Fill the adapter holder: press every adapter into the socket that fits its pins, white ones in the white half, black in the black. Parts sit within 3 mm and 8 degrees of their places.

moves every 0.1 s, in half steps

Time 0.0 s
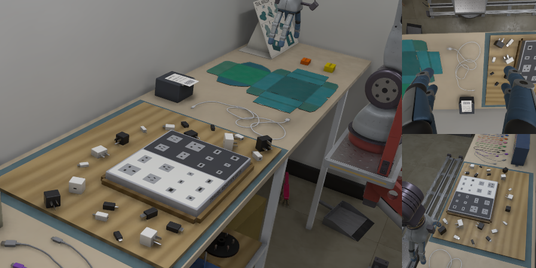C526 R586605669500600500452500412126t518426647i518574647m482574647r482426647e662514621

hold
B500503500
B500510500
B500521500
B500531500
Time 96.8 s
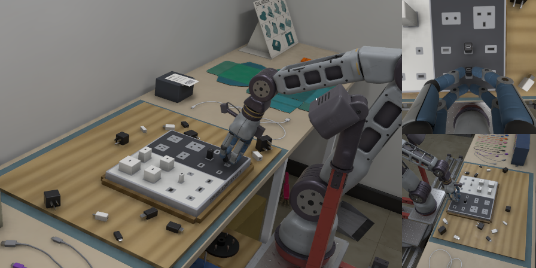C526 R546671575478597513548500588010t518487646i518513646m482508645r482491645e638577527

R507496496492500485500
R509496496492500485500
R509498494490500484500
R509500494490500484500
hold
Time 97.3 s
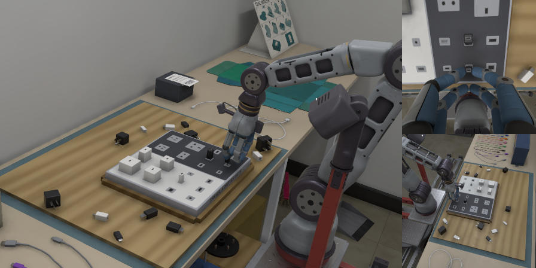C526 R548671573491599505548500588010t518487646i518513646m482508645r482491645e632575529

R502500500
R500500500500500498500
hold
R500500500
hold
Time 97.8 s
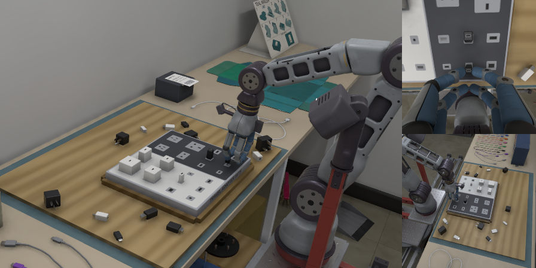C526 R549671573493600504548500588010t518487646i518513646m482508645r482491645e632575530

hold
Rt500507497i500491497m500496498r500505498
Rt500511495i500485494m500490495r500511495
R500502500t500512495i500483493m500488494r500512494
R500504500t500512495i500483493r500511495
R500504500i500483493
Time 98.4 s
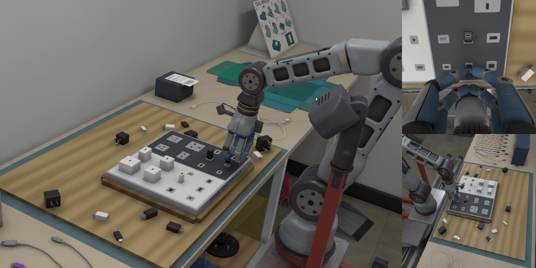C526 R549671573493600504548500588008t518489646i518512646m482506644r482494644e631575530

R500504500
R500506500i500482492
R502506500
R502506500
R500506500
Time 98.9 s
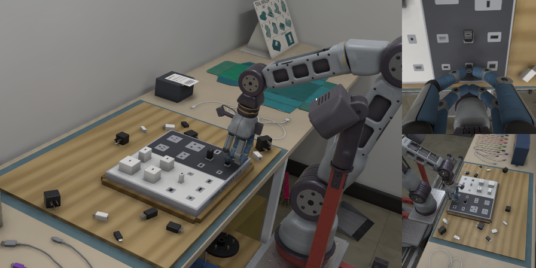C526 R549672573493600504548500588008t518489646i518513646m482506644r482494644e631574530

hold
hold
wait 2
Rt500505498i500490496m500495498r500505498
R500502502t500499500i500499500m500499500r500501500
Ri500501500m500501500r500499500
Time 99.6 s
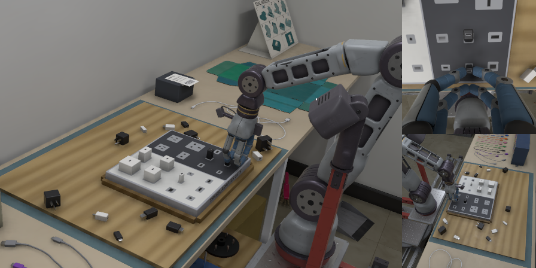C526 R549673573493600504548500588009t518489645i518514647m482506644r482494644e631574530

Rt500499500
Ri500501499m500501499r500499499
Rt500499500m500501500r500499500
Rt500496500i500503500m500503500r500497500
Ri500503500
hold
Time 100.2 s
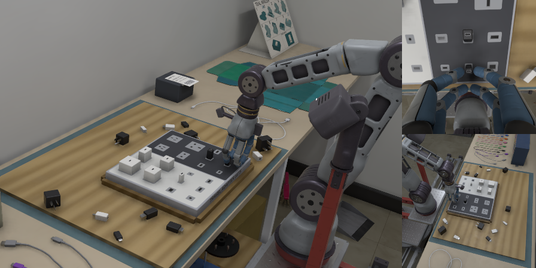C526 R549673573493600504548500588017t518484646i518517647m482510644r482490644e631574530

Rm500505501r500495501
Rt500499501m500506502r500494502
Rm500506502r500494502
R500490500t500501501i500496500m500500502r500500502
R500474500500500498500t500504500i500495500m500497501r500503501
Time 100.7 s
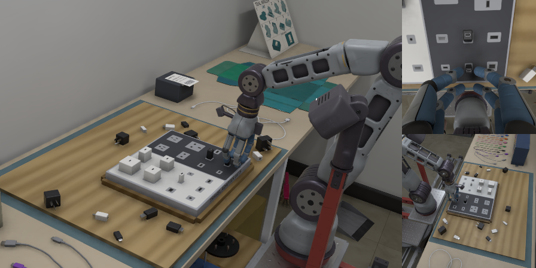C526 R549672573493600504548500588017t518483647i518516647m482515646r482485646e631574530

R498470500497500497500t500505500i500495500
R495478503496500493500t500505500i500495500m500496500r500504500
R495488503496500493500t500502500i500496499m500496499r500504499
Rt500508497i500488495m500488495r500512495
Rt500501500i500499500m500499500r500501500
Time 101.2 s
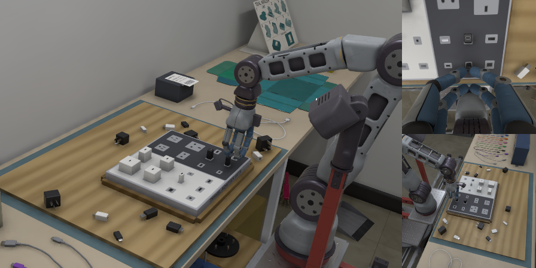C526 R548667573497600502548500588000t518491645i518507645m482507645r482493645e629574531

Rt500505498i500494498m500494498r500506498
Rt500498501i500503502m500503502r500497502
Rt500502501i500499501m500498501r500502501
Rt500502501i500498501m500498501r500502501
Rt500504501i500497501m500496501r500504501
R500502500t500503499i500495498m500494498r500506498
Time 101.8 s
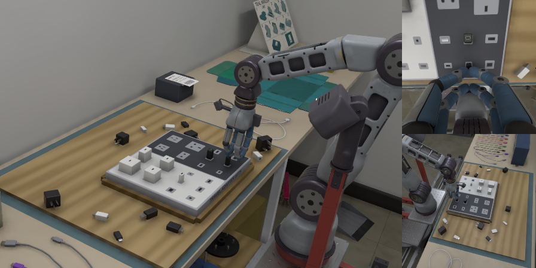C526 R548667573497600502548500588000t518493647i518507647m482507647r482493647e629574531

R500508500t500514493i500481490m500480489r500520489
R500514500t500517491i500476487m500475486r500525486
R500516500t500510496i500486494m500485493r500515493
R500516500t500503499i500496499m500495498r500505498
R500518500t500507497i500490496m500489495r500511495
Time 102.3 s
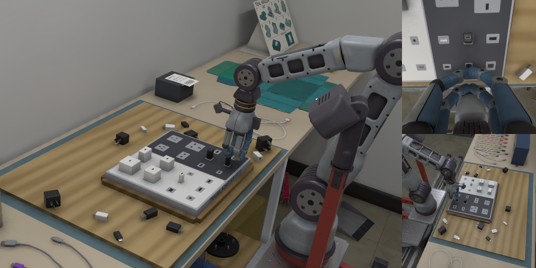C526 R548670573497600502548500588000t518495646i518505646m482505647r482494647e628573531

R500522500t500516491i500477487m500475485r500525485
Rt500525485i500465476m500463474r500537474
Rt501525485m500463474
Rt501524486i500466478m500465476r500535476
Rt501523487i500467480m500466477r500534477
Ri500467479
hold
R502516500t501522488i500469481m500468479r500532479
R502510500
R502504500t501520489i500471483m500470481r500531481
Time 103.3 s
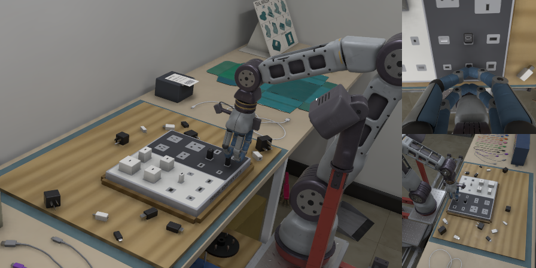C526 R548670573496600502548500588000t518495645i518505645m482505646r482495646e629574531

R500498500t500521488i500470482m500469480r500531480
R500492502500498498500t500521488
R503484505500492500500t500520488i500471482m500470481r500530481
R507482513503478505500t500521488i500470481m500469480r500531480
R514484523505460511500t500522487i500469480m500468479r500532479
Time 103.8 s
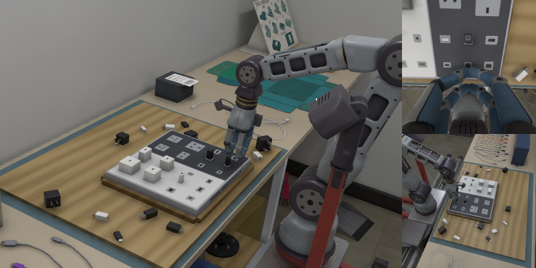C526 R549667575495600502541500591000t518495646i518505645m482505646r482495646e630574530

R518488531504446516500t500519489i500472483m500471482r500529482
R521492534502440518500t500509495i500485492m500485491r500515491
R523496536503438520500t500500499i500498499m500498498r500502498
R524498537501438520500t500494501i500506501m500506500r500494500
R524498537498438519500t500492500i500510501m500509500r500491500
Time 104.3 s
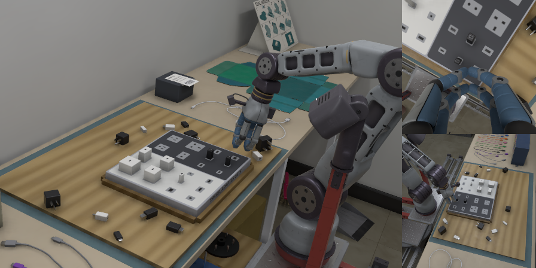C526 R554665583478597496489501599000t518492646i518506646m482507646r482493646e627576518

R524500537496438517500t500490501i500512501m500512501r500489501
R526500539494434518500t500498501i500504501m500504501r500497501
R529502544490430517500t500497500i500503500m500504500r500497500
R531504550488424517500i500502500r500498500
R535504557484416518500t500494500i500506500m500505500r500494500
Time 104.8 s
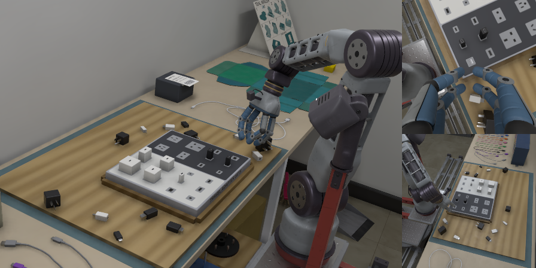C526 R561665594471591472432501574015t518484647i518515647m482515646r482485646e609571530

R536504563479410515500t500499500i500501500m500501500r500499500
R538508569474406513500t500497500i500503500m500503500r500497500
R536510570473406509500t500495500i500505500m500506500r500495500
R532512570472408503500t500491500i500509500m500509500r500491500
R528512565473412498500t500489500i500511500m500511500r500489500
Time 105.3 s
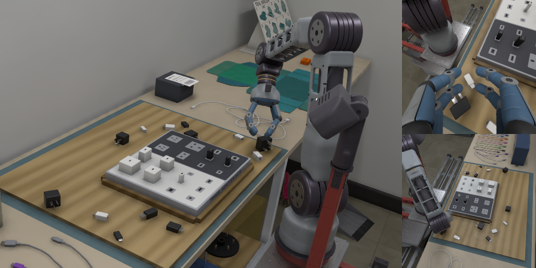C526 R572666611501578437400500498029t518477647i518522647m482522646r482478647e596574571

R522514556476426496500t500489500i500512500m500512500r500488500
R517514545484440494500t500490500i500511500m500511500r500489500
R512514530490458494500
R507512519493474496500
R504510509498486499500
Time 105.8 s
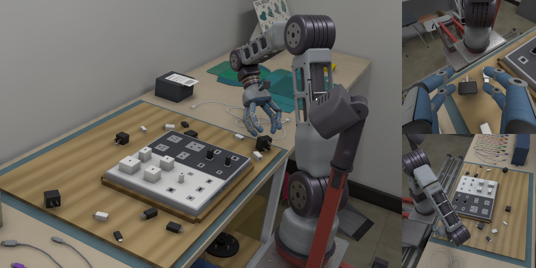C526 R577669622536567435413500451055t518464647i518535647m482535646r482465647e586581587

R501506504
R500502500
hold
hold
hold
hold
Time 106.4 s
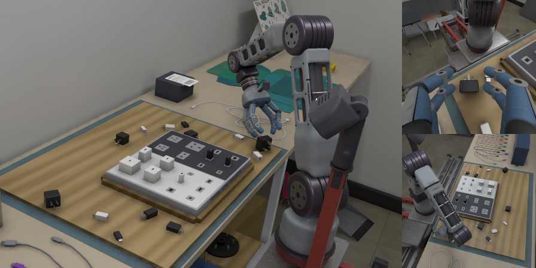C526 R577670623538567436414500449056t518464647i518536647m482536646r482464647e585581588

R500514500500500498500t500501500i500499500m500499500r500501500
R502530500t500505499i500493499m500494499r500507499
R500538500t500502500i500498500m500499500r500501500
R500536500500498500500t500503500i500496500m500496500r500504500
R500526500t500500501i500501500m500500501r500499500
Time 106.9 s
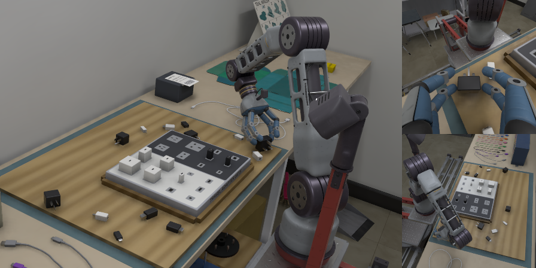C526 R577678623539566436414501448049t518467647i518532647m482533646r482468646e584583591

R500512500
Rt500499500m500501500r500499500
hold
Rt500503499i500498500m500498500r500501500
Rt500505500i500495500m500495500r500505500
hold
Rt500504500i500495500m500495500r500505500
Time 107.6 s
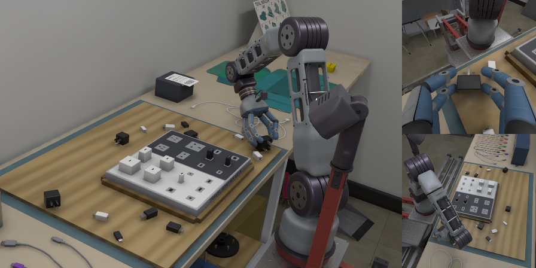C526 R577679623539567436414501448043t518471647i518529646m482530647r482470646e584583592

Ri500496499m500496499
Rt500506498i500491498m500490498r500509498
Rt500510497i500486496m500484496r500515496
Rt500505499i500493499m500490498r500510498
Rt500501500i500499500m500494499r500506499
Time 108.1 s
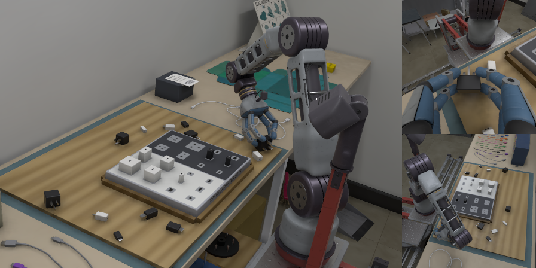C526 R577679623539567436414501448024t518479645i518518644m482527646r482472646e584583592

Rt500497501i500506502m500496499r500504499
Rt500496500i500507501m500497499r500503499
R500498500t500496501i500507502m500498500r500501500
R500490498t500496501i500506501m500499500
R498476499500500502500t500499500i500502500m500497499r500503499
